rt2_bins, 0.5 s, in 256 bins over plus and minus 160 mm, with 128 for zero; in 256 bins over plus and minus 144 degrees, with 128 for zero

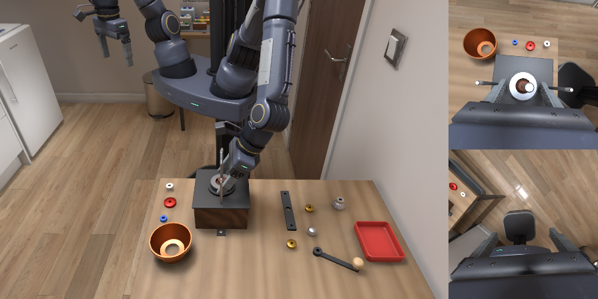R 367 -87 1129, 0 0 -100, 0 -100 0, 110. L 446 403 938, 29 -38 -88, -80 -60 0, 72. Base. Camera 924 778 1500, -63 -49 -61, -61 79 0

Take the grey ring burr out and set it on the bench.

0 128 128 128 128 128 128 0 128 129 127 128 128 128 137 128 128 128
